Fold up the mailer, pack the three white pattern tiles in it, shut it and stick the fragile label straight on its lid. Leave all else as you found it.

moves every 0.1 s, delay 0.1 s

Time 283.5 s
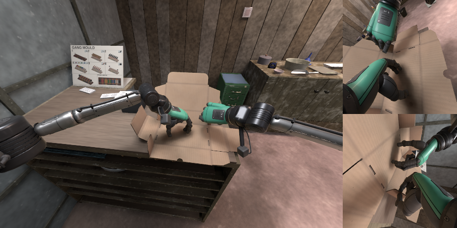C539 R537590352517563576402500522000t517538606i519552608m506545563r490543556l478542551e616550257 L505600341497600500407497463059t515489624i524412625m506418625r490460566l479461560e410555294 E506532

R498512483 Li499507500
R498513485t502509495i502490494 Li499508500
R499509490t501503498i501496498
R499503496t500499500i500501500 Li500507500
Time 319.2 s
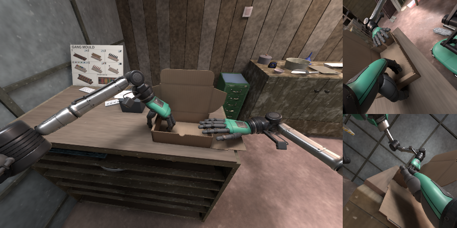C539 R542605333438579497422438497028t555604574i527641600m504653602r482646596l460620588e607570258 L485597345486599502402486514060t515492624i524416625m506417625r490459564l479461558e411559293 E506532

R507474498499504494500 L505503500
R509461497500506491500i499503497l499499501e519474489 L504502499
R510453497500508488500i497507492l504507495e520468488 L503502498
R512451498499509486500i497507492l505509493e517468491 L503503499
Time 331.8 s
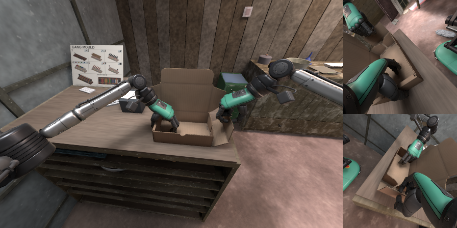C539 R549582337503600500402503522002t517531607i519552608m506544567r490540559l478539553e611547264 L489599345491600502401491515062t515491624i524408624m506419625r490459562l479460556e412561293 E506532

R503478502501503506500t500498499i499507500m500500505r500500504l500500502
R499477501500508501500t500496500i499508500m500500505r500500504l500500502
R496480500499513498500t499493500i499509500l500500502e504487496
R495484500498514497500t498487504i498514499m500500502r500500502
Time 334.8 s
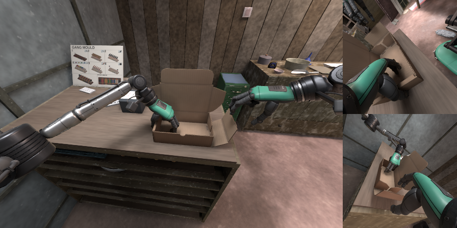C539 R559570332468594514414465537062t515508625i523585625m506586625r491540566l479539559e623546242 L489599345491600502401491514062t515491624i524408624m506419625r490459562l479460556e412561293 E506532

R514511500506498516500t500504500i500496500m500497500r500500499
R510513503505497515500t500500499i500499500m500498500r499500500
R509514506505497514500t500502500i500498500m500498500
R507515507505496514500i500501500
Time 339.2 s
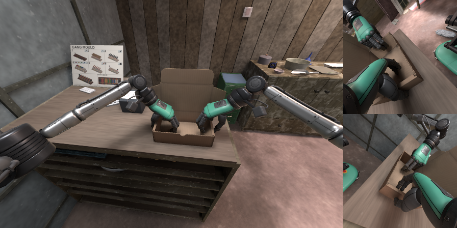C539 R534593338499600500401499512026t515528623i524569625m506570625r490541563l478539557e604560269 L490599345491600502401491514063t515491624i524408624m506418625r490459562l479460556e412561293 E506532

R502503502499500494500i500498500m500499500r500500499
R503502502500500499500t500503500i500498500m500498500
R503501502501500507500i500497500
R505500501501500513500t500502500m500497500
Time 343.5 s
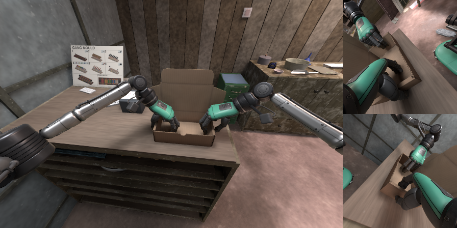C539 R535594338486599504402486512014t514535622i523564625m507564623r490543556l478542551e606564265 L489599344490599503401489513057t515491625i526422625m505415625r490460566l479461559e412561294 E506532

Li500503500
Lt500499499i500501500
Li500500501
Lt501499500i500499501m501499502
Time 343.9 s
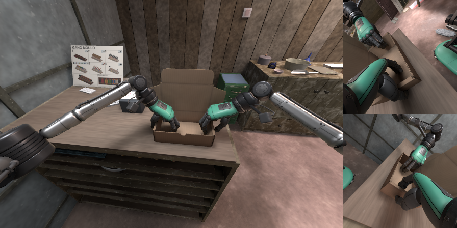C539 R535594338487599504402487512014t514535622i523564625m507564623r490543556l478542551e605564266 L489599344489599503402489514057t515490624i525422625m506415624r490460566l479461559e412561294 E506532

R500525500 Li499498501
Lt500500501i499497501
Li499496501
R500526501 Li499495501m502500502
Li499494501
Li499493500
Li499492500
Li499491500m501501502
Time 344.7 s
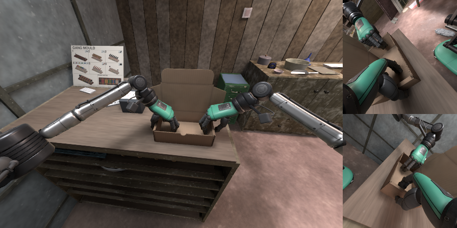C539 R535594338487599504402487512014t514535622i523564625m507564623r490543556l478542551e605564266 L489599344489599503402489514058t515490625i524421625m507415625r490460566l479461559e412561294 E506532

R500523501 Li499490500
R500520501497500498500 Li499489500
R499515501497500499500 Li499489500
R499511501498500500500
R498507501498499501500
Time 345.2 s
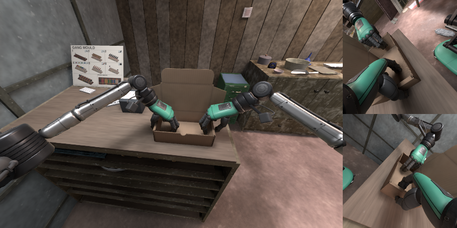C539 R535594338487599503402487512014t514535623i523564625m507564623r490543556l478542551e605564265 L489599344489599503402489514060t515490625i523416625m507415625r490460566l479461559e411561294 E506532

R498503501499499502500
R499502501499500505500e503500496 Li500496500
R501502501500500510500t504526490i499487496m499489496 Li500498500
R503502501501500513500 Lt500500499i500501500m499500501
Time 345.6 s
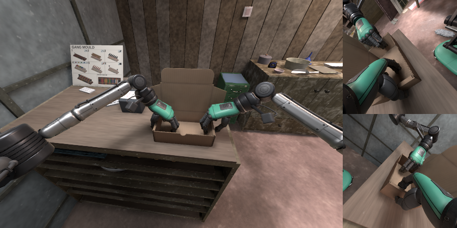C539 R535593337481598503403481512014t514534623i522563625m507563624r490543556l478542551e606564264 L489599344490599502402490515063t515491625i524409625m508416625r490460566l479461559e411561293 E506532

R503501501502500514500 Li500502500
R502501501501500512500 Li500503500
R501501501501500510500t504522490i499486495m499487494 Li500504501m498499501
R500500501501500507500 Li500505501
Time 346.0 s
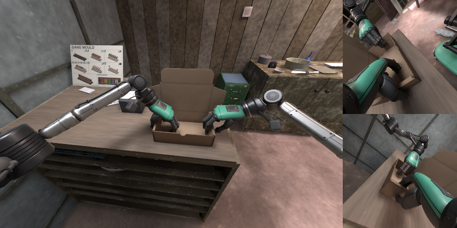C539 R536593337465593505407464512010t514538622i523563625m506563625r489543556l478542551e607567259 L489599344490599502402490515062t515491624i524410624m508417625r490460566l479461559e411561293 E506532

R499500501500499504500 Lt500500501i500507502m498498502
Li500508502
Li500509501
Lt500499500i500510501m499497501
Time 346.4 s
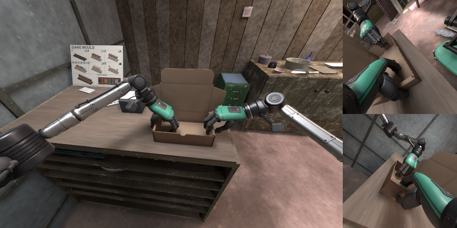C539 R536593337460592505409460511008t514538622i524561625m506562624r489543556l478542551e607569258 L489599344490599502402490514063t515492625i524410626m506417626r490460566l479461559e411561293 E506532

hold
Li499511501m499496501
Li499512500
Li499513500
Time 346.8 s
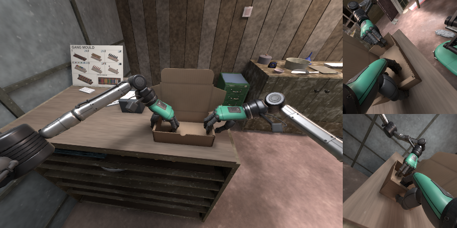C539 R536593337460592505409460511008t514538622i524561625m506561624r489543556l478542551e607569258 L489599344490600502402490514062t515491625i524411626m505417626r490460566l479461559e411561293 E506532

Li499514500
R498501501499500500500 Li499515500
R498503501499500498500 Li499515499m501496500
R498505501499500496500 Lt499498500i499516499m501495500
R498508501498500495500
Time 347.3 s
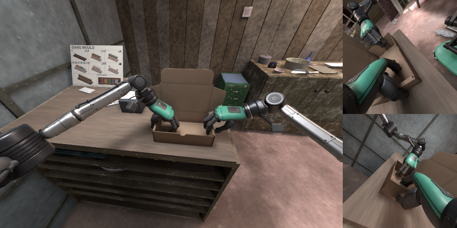C539 R536593337461592506409461511007t514538622i524561625m506561624r489543556l478542551e607569258 L489599344490600502402490514062t515492624i524412625m505417625r490460566l479461559e411561293 E506532

R497511501497500494500t504520492 Li498517500
R497514501497500493500 Lt500497500i498518500
R496516501497499492500 Lm501496501
R496517501496499490500t503521491i498489496m500491496 Li499514499
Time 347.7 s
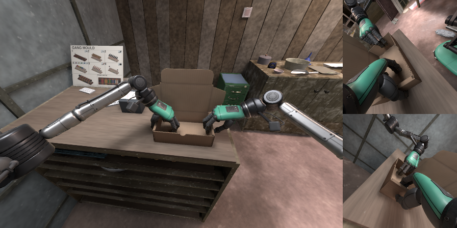C539 R536594338467594507406467512007t515539622i524561625m506561624r490543556l478542550e607568260 L489599344490599502402490514060t514491624i523416625m506415625r490460566l479461559e411561294 E506532

R496518501495499489500
R496519501494499489500 Li500508500
R496520501494499490500 Lt501498500i500501501m502498503
R496522501495499491500 Li501496501
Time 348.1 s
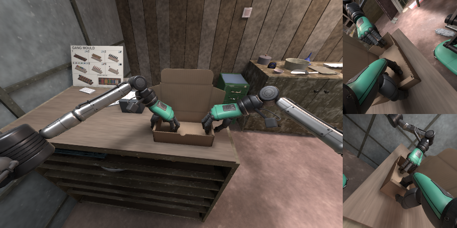C539 R536594338478597506403478512007t515539622i524561625m506561624r490542553l478542550e607565263 L489600344489599503402489514054t514490624i523429624m506414623r490460566l479461559e411561294 E506532

R497523501495499492500t503523490i498487496m499488495 Li501494501
R498524501494499493500 Lt501499500i501492501m502500504
R498524501494499495500 Li501490501
Lt501500500i501488501m501501504
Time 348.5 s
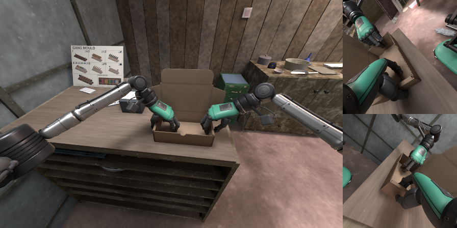C539 R536594338487599505402486512006t515538623i523559624m506560623r490543554l478542550e606564265 L489599344489599503402489514054t515490624i523427625m506413624r490460566l479461559e411561294 E506532

Li501488500m501502503
Li501488500
Li500489499m501502503
Li500489499m501503503
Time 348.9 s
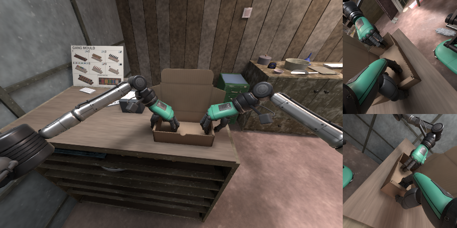C539 R536594338488599505402487512006t515538623i524559624m506559623r490543554l478542550e606564265 L489599344489599503402489514058t516490624i524420625m506413625r490460566l479461559e411561294 E506532

R499525501 Lt500501500
Lm501503503
hold
R499526501 Lt499499500i500499500m502503502
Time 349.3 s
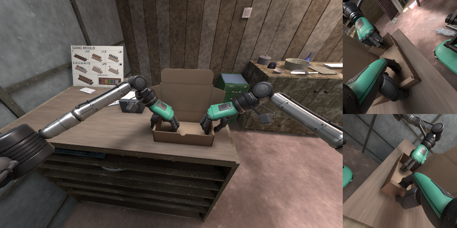C539 R536594338488599505402487512006t515538623i524559624m506559623r490543554l478542550e606564265 L489599344490599504402489514064t516491624i524411625m506414625r490460566l479461559e411561294 E506532

Li500501501
Li500502501m502503502
Li500503501
Li500504501m502504502
Rt503522491i498490496m500491497 Li500505501
Rt503520492i498491497m500492498
Rt503519493m499493498 Li500506500
Rt503518493i499492497m499493498 Li500507500
hold
